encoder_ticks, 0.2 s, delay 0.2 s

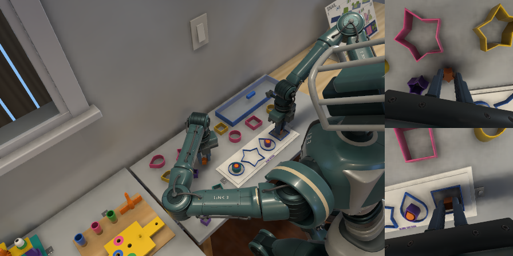R joints 128 30 -129 128 -72 58 81, 332 -118 34, -1 0 -100, 0 -100 0, 16. L joints 80 47 -77 105 85 -97 36, 449 200 25, -1 0 -100, -38 -93 1, 24. Torso joints 262. Base. Camera -140 649 963, 57 -40 -71, -66 -75 -10
3505,2385,576,3503,1234,2703,2975,16,2954,2579,1166,3246,3014,947,2452,24,262,0,0,2048

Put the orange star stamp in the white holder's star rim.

3504,2385,577,3503,1233,2703,2975,31,2959,2578,1170,3246,3019,941,2453,20,262,0,0,2048
